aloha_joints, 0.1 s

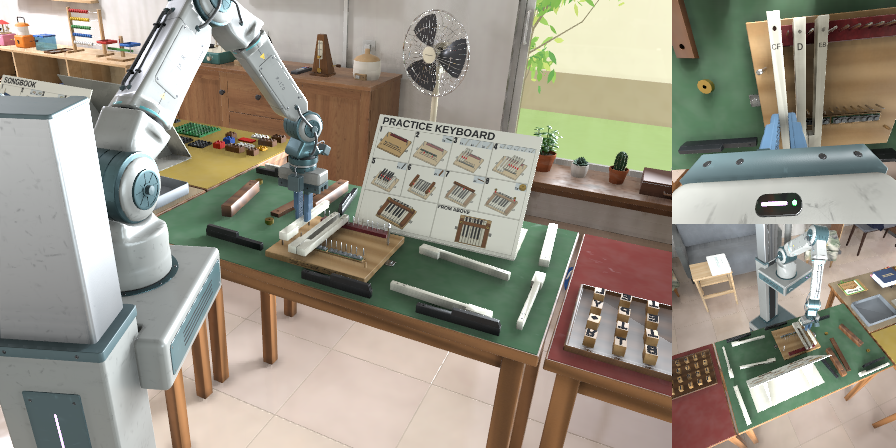R joints 15 42 -20 107 23 35 -26, 486 -246 856, -1 0 -100, -40 -92 0, 12. Torso joints 540. Base. Camera -759 -412 1431, 90 6 -43, 8 -100 2
[0.255, 0.736, -0.348, 1.875, 0.407, 0.608, -0.453, 0.11, 0.540, 0.000, 0.000, 0.000]

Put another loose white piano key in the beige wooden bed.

[0.260, 0.748, -0.342, 1.874, 0.413, 0.596, -0.456, 0.00, 0.540, 0.000, 0.000, 0.000]
